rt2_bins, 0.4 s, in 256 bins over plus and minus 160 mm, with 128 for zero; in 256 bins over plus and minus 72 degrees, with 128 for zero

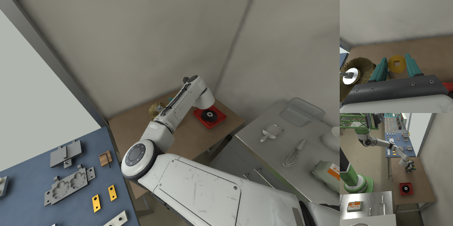R 922 -126 193, 81 10 -57, 12 -99 0, 49. Base. Head -31 50. Camera 508 155 648, 55 -33 -77, -52 -86 0

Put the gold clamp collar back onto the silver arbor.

0 109 167 176 128 128 125 149 128 128 128 128 128
